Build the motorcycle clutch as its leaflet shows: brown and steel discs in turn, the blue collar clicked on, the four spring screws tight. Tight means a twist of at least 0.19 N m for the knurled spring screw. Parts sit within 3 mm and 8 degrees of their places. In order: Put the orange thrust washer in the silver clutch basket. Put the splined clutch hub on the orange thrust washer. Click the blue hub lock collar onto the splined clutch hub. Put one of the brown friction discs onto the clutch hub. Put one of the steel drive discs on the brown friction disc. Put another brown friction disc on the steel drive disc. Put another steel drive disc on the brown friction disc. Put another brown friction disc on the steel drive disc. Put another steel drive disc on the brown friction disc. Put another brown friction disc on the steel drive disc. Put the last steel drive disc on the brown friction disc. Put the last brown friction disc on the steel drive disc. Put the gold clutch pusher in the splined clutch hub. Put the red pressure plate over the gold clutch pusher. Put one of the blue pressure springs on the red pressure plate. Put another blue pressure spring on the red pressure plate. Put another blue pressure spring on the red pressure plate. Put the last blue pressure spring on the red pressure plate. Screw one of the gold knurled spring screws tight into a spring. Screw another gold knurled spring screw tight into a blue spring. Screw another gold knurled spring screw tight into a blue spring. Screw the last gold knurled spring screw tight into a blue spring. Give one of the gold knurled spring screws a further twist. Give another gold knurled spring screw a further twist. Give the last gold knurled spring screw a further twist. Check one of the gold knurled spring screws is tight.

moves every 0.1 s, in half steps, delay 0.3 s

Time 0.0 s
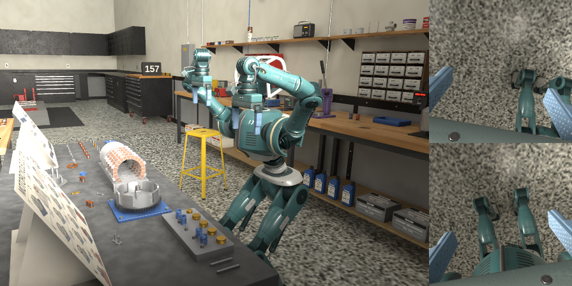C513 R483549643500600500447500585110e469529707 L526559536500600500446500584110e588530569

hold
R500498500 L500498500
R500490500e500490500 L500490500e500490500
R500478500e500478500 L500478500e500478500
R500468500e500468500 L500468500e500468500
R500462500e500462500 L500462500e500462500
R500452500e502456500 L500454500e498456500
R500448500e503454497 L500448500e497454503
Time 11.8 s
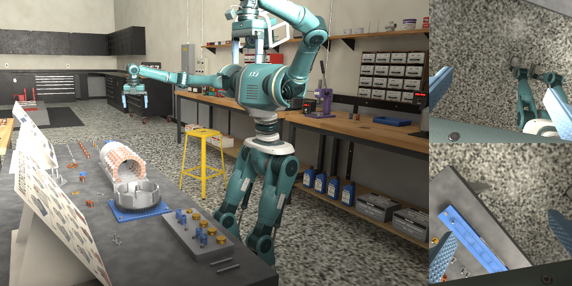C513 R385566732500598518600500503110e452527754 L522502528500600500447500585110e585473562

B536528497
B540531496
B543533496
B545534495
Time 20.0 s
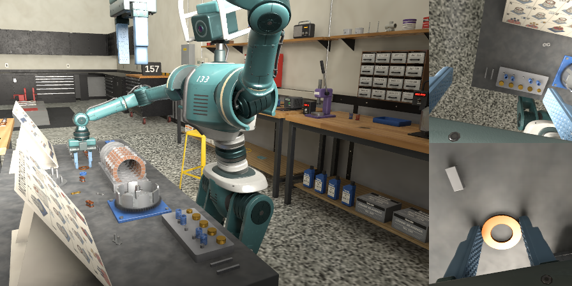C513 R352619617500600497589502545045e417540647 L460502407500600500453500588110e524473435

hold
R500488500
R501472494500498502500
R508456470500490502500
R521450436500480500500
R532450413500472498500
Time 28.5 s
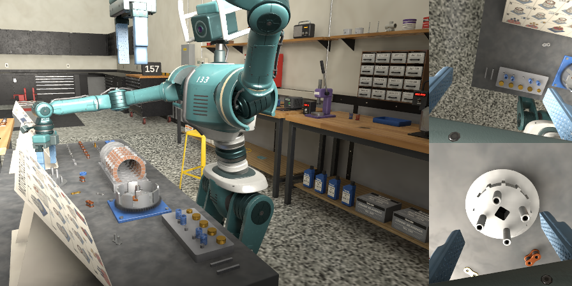C513 R338602564500600499495501600092e397541611 L460502407500600500453500588110e524473435

R500508502
R501518504502500502500
R501530504
R500536500502500500500
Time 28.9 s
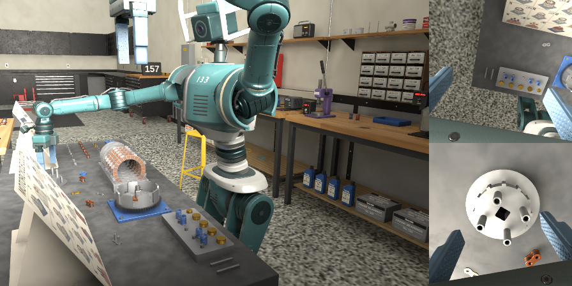C513 R338602564500600499495501600092e397541611 L460502407500600500453500588110e524473435

R500534500
R500524500
R500512500
hold
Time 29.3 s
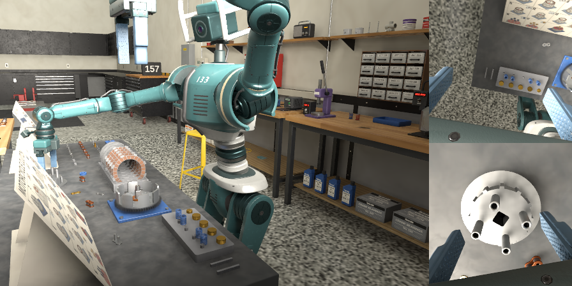C513 R338608564500600501495499600092e397544609 L460502407500600500453500588110e524473435

R500500500
R500500500500500500460
R500500500500500500460
R500500500500500500460
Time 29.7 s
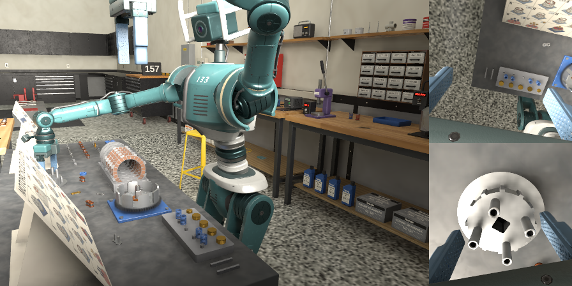C513 R338611564500600501495499600092e397545609 L460502407500600500453500588110e524473435

R500500500500500500460
R500500500500500500460
R500500500500500500490
R500500500500500500490
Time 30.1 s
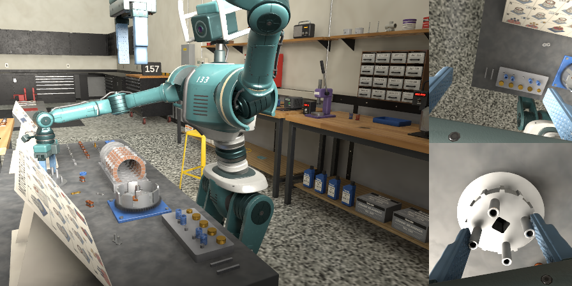C513 R338611564500600501495499600070e397545609 L460502407500600500453500588110e524473435

R500500500500500500490
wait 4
R500486500
R505472497
R528460477500492500500e499482515
R558458456500482500500e500480520
R581460439500470500500
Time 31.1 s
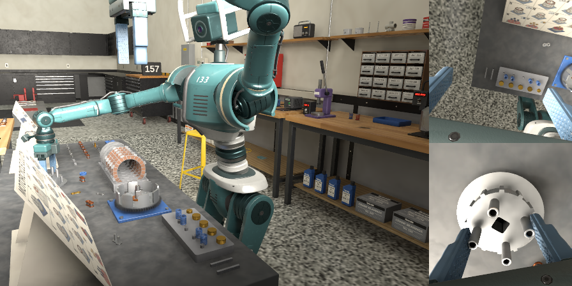C513 R338609564500600501495499600070e397544610 L459502407500600500453500588110e524473435

R594462434500460500500
R599464431498454500500
R602466432500452500500
R604468434500450500500
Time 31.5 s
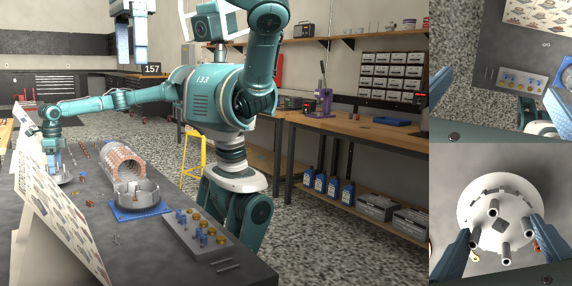C513 R354601553500600501475499597070e397541613 L460502407500600500453500588110e524473435

R604468436500448500500e492492475
R605470438500446500500e491488469
R607472439500448500500
R610474441500448498500
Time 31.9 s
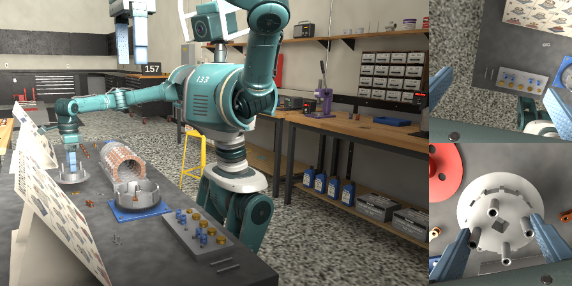C513 R376595539499600501442499581070e397541611 L460502407500600500453500588110e524473435

R610476443500450498500
R611478445500454500500
R613480448500458500500
R614482452500466500500
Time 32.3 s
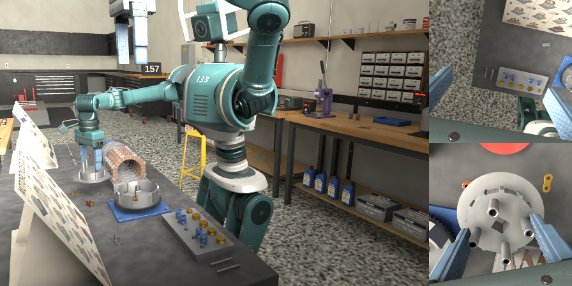C513 R401589524500600500413499550070e395540601 L460502407500600500453500588110e524473435

R613484454500476500500
R606490462500488500500e510502424
R592498469e512502434
R560508483e509506459
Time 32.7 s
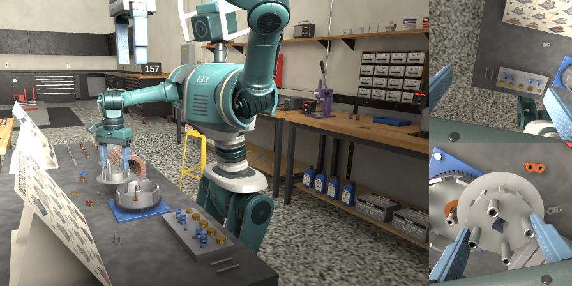C513 R423586515499600500405499531070e395541584 L460502407500600500453500588110e524473435

R527516492500500498500e506508482
R506512499
hold
hold
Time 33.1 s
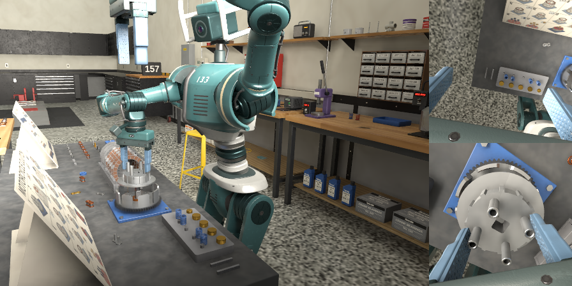C513 R436588511499600500404499529070e397542574 L460502407500600500453500588110e524473435

hold
R500500498
R497506497
R500518498
R500526498
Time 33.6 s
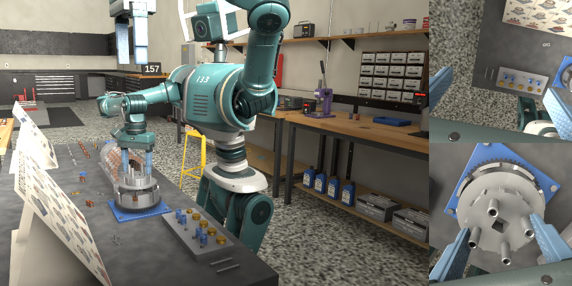C513 R436589511500600500404500529070e397543574 L460502407500600500453500588110e524473435

R500524500
R500520500500502500500
R500522500
R500528500
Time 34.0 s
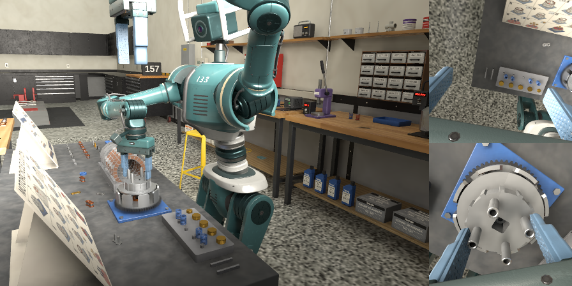C513 R436594510500600500404500529070e398545575 L460502407500600500453500588110e524473435

R500526500
R500518500
hold
R500500500
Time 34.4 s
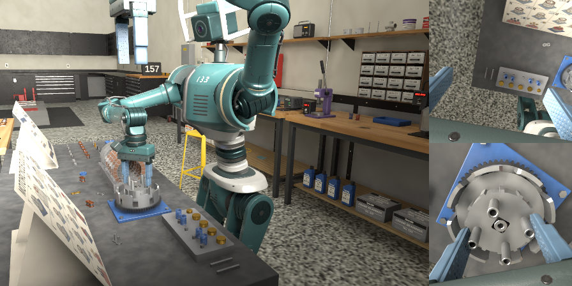C513 R436600510500600500405500530070e399548575 L460502407500600500453500588110e524473435

hold
hold
R500500500500500500514
R500500500500500500512
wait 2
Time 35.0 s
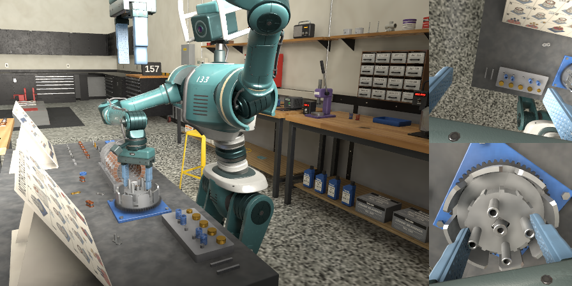C513 R436601510500600500405500530074e399549576 L460502407500600500453500588110e524473435

hold
hold
R500486500
R500470500
R495452505500504500500
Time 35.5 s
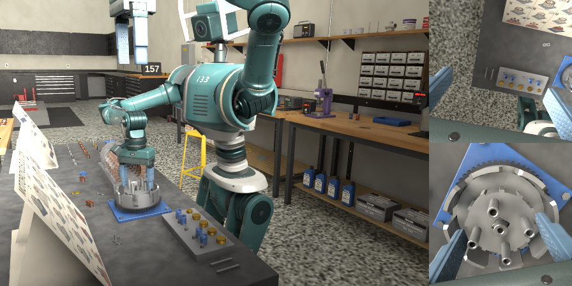C513 R436601510500600500405500530082e399549576 L460502407500600500453500588110e524473435

R487444513500508500462
R461450535500520500500
R433462560500530500500
R417480578500538500500
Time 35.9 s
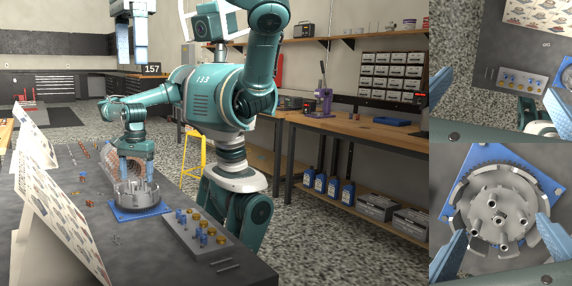C513 R435592512500600500406500533082e398545576 L460502407500600500453500588110e524473435

R412494585500544500500
R412504585500548500500
R415512587500550500500e514488616
R417516586500550500500
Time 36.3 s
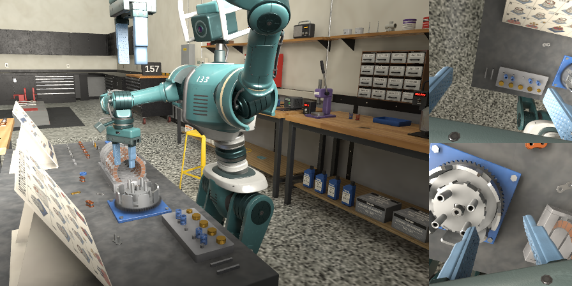C513 R419587527500600500417500556045e395542597 L460502407500600500453500588110e524473435

R417520588502552500500
R417524588502554500500
R418528590500554500500
R419532588500552500500
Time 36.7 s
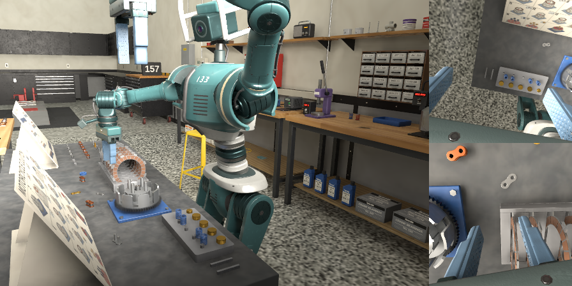C513 R399591548500600500448500586044e399540620 L460502407500600500453500588110e524473435

R421534587500552500500
R423536587500550500500
R424538589500550500500
R425542588500546500500
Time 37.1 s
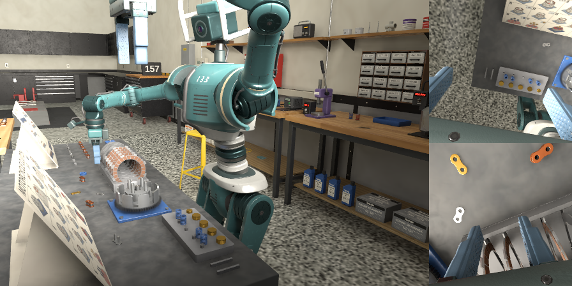C513 R384597564501600500480500598044e407539636 L460502407500600500453500588110e524473435

R429544586500542500500e517496523
R435544578500538500500e512494516
R445542566500530502500
R466536540500518502500
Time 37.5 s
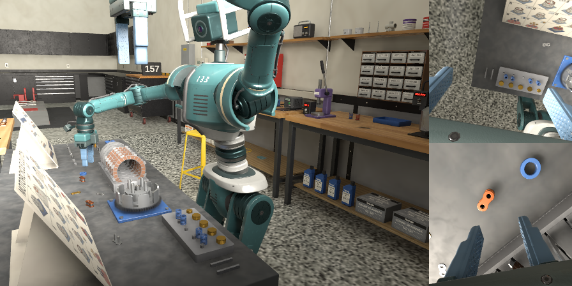C513 R366607586501600499518500598044e412539643 L460502407500600500453500588110e524473435

R486528520
R497516505500502500500
hold
hold
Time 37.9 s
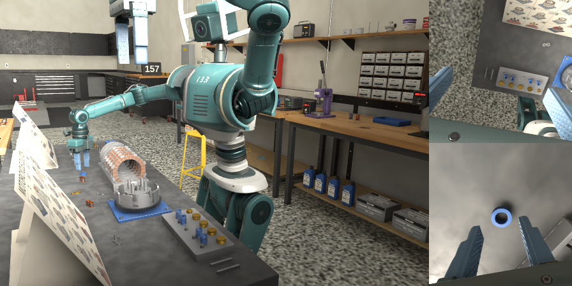C513 R360613593500600499529501596044e413539643 L460502407500600500453500588110e524473435

hold
R500508500
R498518500
R498524500
R500524500
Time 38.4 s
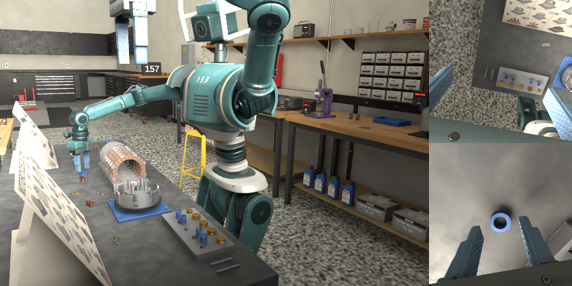C513 R360615593500600499530500595044e413540643 L460502407500600500453500588110e524473435

hold
R500504500
hold
R500500500500500502460
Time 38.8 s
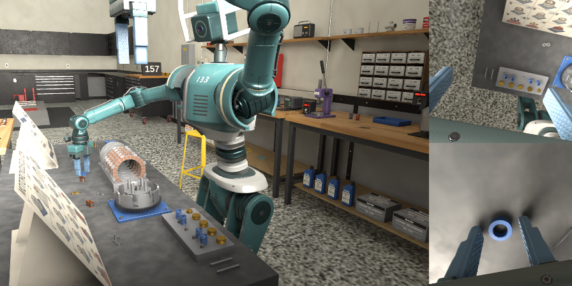C513 R360619593501600499530500595044e412541642 L460502407500600500453500588110e524473435

R500500500500500500460
R500500500502500500462
hold
hold
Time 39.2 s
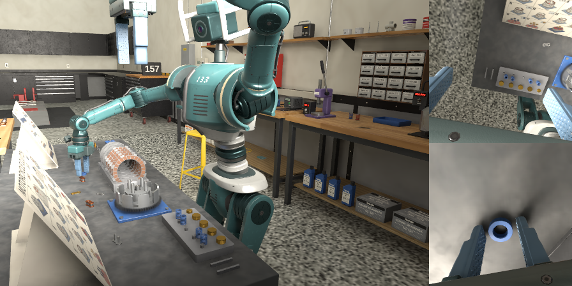C513 R360619593500600499530500595029e412541642 L460502407500600500453500588110e524473435

hold
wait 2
R500486500
R503470495500498500500
R516456470500494500500
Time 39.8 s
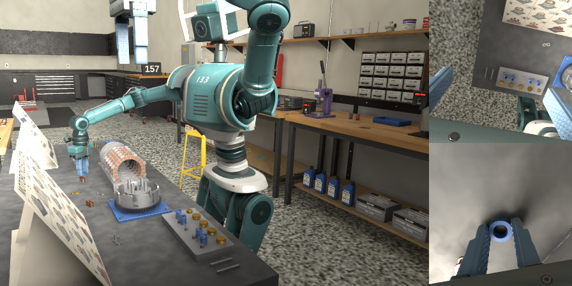C513 R360619593500600500530500595027e412542642 L460502407500600500453500588110e524473435

R534452439500488500500
R549450415500480500500
R558452403500476500500
R566456399500474498500
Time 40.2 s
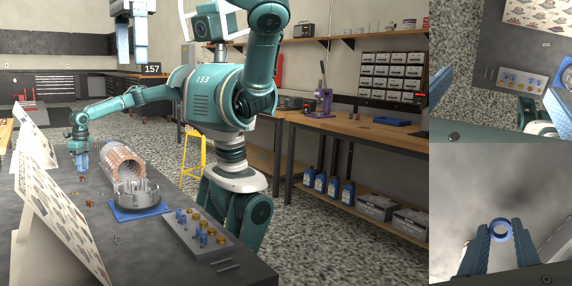C513 R363611587500600500525500597027e412540642 L460502407500600500453500588110e524473435

R570460400500472498500e469500454
R572462402500472500500
R575464403500472500500
R579468404500470498500
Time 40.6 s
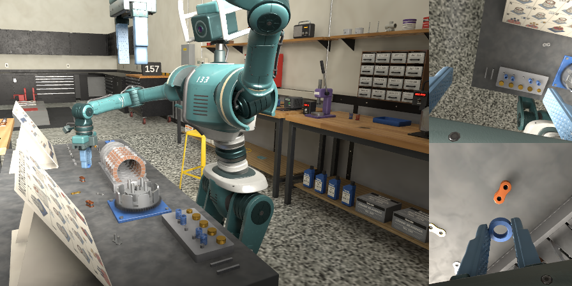C513 R376601566500600500507500600027e406540634 L460502407500600500453500588110e524473435

R581472406500470498500
R586476407500470500500e471504414
R589478411500470500500
R593482414500472500500
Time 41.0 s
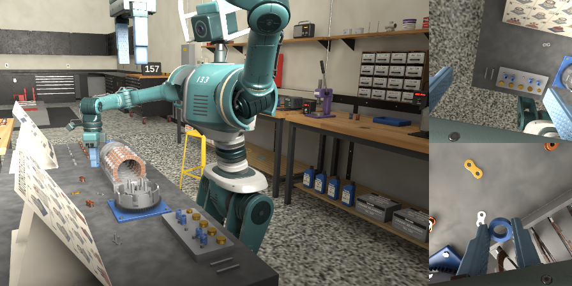C513 R393594545500600500485500599027e400542620 L460502407500600500453500588110e524473435

R596486417500474500500
R601492420500476498500
R602498424498478498500
R596506435498484500500
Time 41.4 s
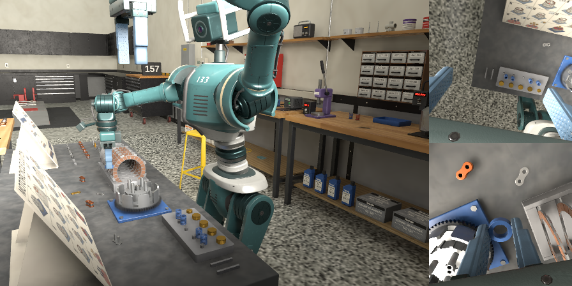C513 R412590526500600501465499594027e395543599 L460502407500600500453500588110e524473435

R585510448500490500500e515508419
R555516469500496498500
R526520486
hold
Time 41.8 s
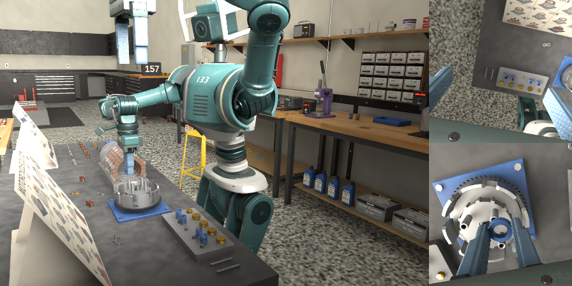C513 R433591512500600500454500589027e398546578 L460502407500600500453500588110e524473435

R500504500
hold
hold
R500506500
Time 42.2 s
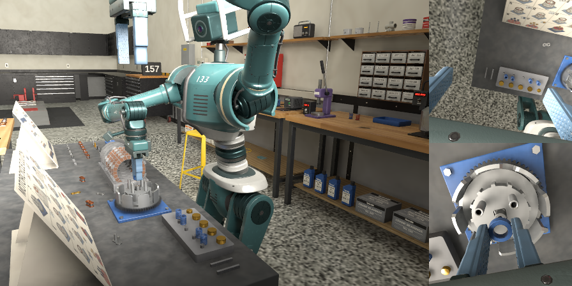C513 R436594511500600500453500588027e399547575 L460502407500600500453500588110e524473435

R500512500
R500522498
R498528498
R500526500
R500522502
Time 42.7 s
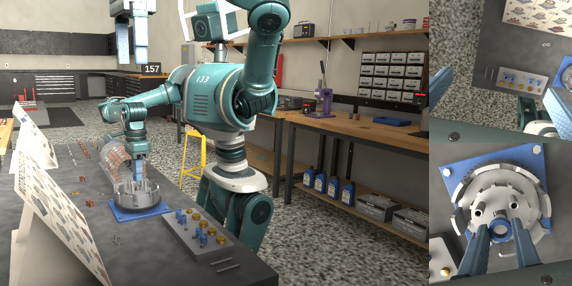C513 R436595510500600500453500588027e399549576 L460502407500600500453500588110e524473435

R500516500
R500512500
hold
R500502500
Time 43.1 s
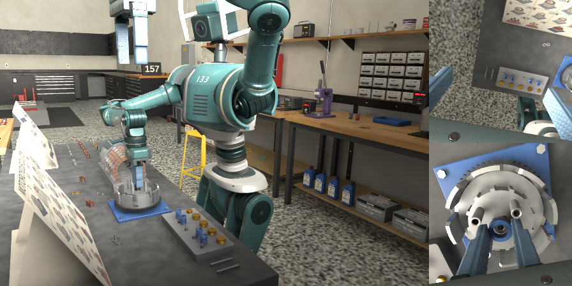C513 R436601511500600500453500588027e400551576 L460502407500600500453500588110e524473435

hold
hold
R500504500
R500510500
R500512500
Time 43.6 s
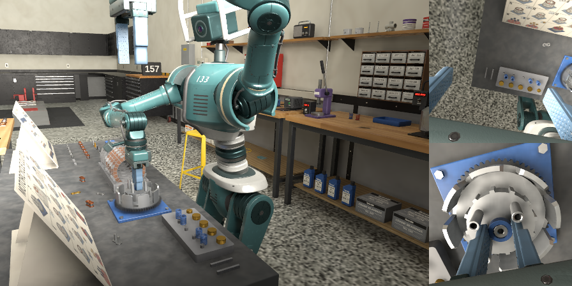C513 R436602510500600500453500588027e400551576 L460502407500600500453500588110e524473435

R500512500
hold
hold
R500510500
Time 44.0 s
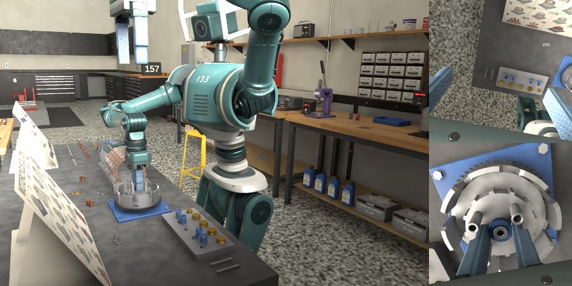C513 R436603511500600500453500588027e400552576 L460502408500600500453500588110e524473435

R500508500
R500504500
R500502500
hold
hold
R500500500500500500509
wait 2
R500498500500500500509
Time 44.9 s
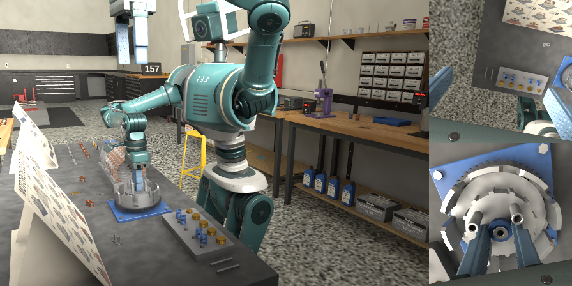C513 R436603511500600500453500588027e400552576 L460502407500600500453500588110e524473435

R500496500
R500494500500500500509
hold
R500494500500500500509
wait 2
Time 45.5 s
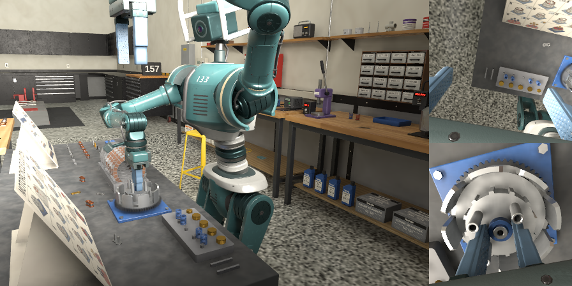C513 R436602511500600500453500588028e400552576 L460502407500600500453500588110e524473435

R500498500500500500514
R500500500500500500508
hold
hold
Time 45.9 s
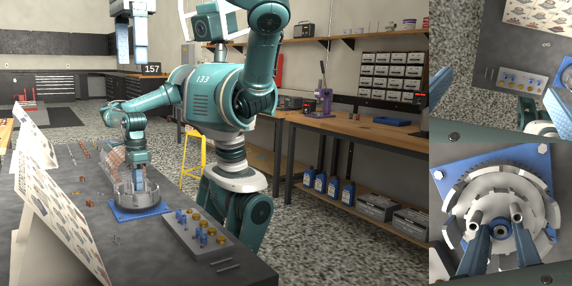C513 R436602511500600500453500588041e400551576 L460502407500600500453500588110e524473435

hold
R500500500
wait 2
R500488500
R500474500
R496458501498500500500
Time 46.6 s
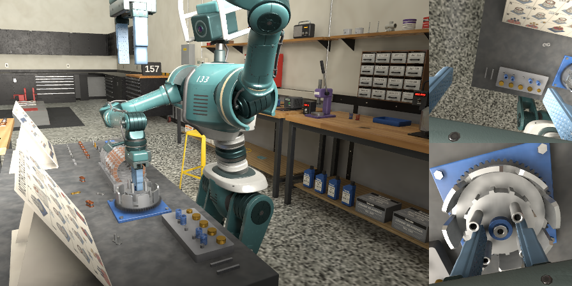C513 R436602511500600500453500588036e400552576 L460502407500600500453500588110e524473435

R488452501497500503486
R456456504494500512500
R424464507490502519500
R401466508483502526500
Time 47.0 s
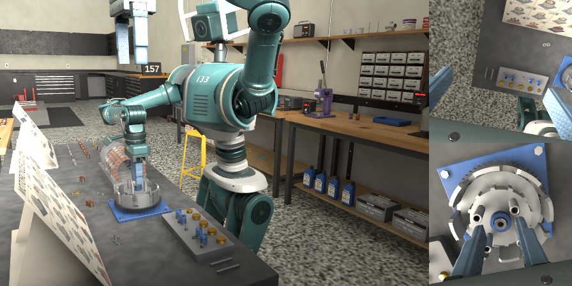C513 R435594511499600499453501588034e398548576 L460502407500600500453500588110e524473435

R390466510478502531500e483464569
R386468511477502534500e487468572
R386468513477502534500e494476573
R384470514478502531500
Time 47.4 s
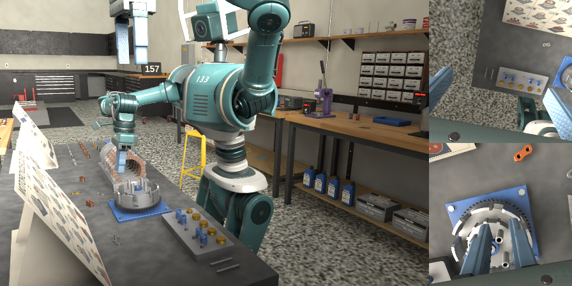C513 R412586513478597486454503589022e395541587 L460502407500600500453500588110e524473435

R389472515480500529500
R412478511485500524500
R443486509491502514500
R470494505495502507500
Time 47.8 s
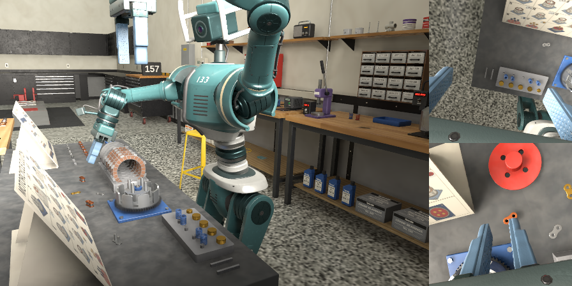C513 R391580515460588473454506589022e395537603 L460502407500600500453500588110e524473435

hold
hold
R500500500
B499500500
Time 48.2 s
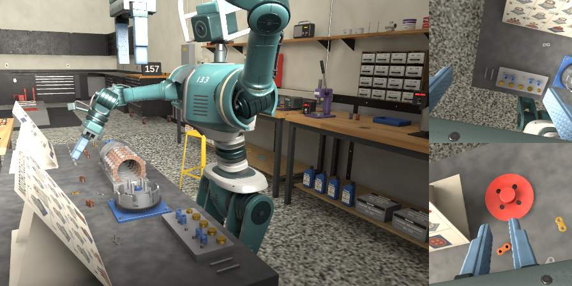C513 R383579517454583470454507589022e395537607 L460502407500600500453500588110e524473435

B494500500
B483500500
B471500499
B459500499
B449500499
